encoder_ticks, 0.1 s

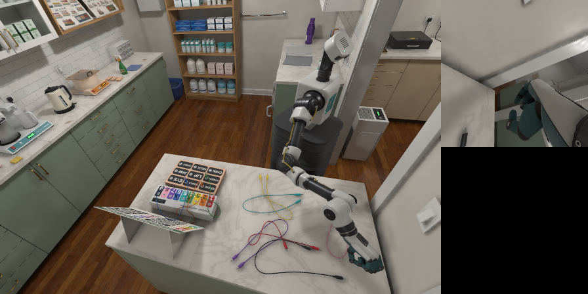R joints 24 57 78 45 -46 -20, 551 -654 1030, 32 -40 -86, 95 11 30, 6, tips 18 32 107, 18 62 108, 6 43 74, -10 40 66, -22 40 59. Torso joints 366. Base. Camera 432 -1135 1898, -57 46 -68, 69 72 -9
2324,2694,2933,2562,1522,1821,6,18,32,107,18,62,108,6,43,74,-10,40,66,-22,40,59,366,0,0,2048

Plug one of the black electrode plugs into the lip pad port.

2327,2681,2895,2522,1502,1923,6,18,31,107,17,62,108,6,44,74,-10,40,66,-21,40,59,366,0,0,2048
